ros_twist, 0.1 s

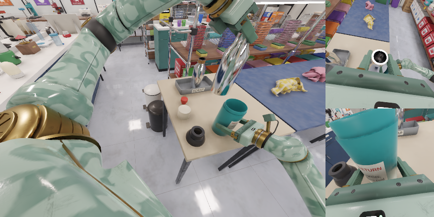R 591 49 65, 25 91 -32, 96 -26 0, 85. L 609 130 386, 65 -50 -57, -61 -79 1, 41. Base. Camera 172 55 467, 51 47 -72, 68 -74 0

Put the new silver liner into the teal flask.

right_twist: {linear: {x: 0.000, y: 0.000, z: 0.000}, angular: {x: 0.00, y: 0.00, z: 0.00}}
right_gripper: {position: 0.075}
left_twist: {linear: {x: -0.042, y: -0.203, z: 0.010}, angular: {x: 0.00, y: 0.00, z: 0.00}}
left_gripper: {position: 0.037}
cmd_vel: {linear: {x: 0.000, y: 0.000}, angular: {z: 0.00}}
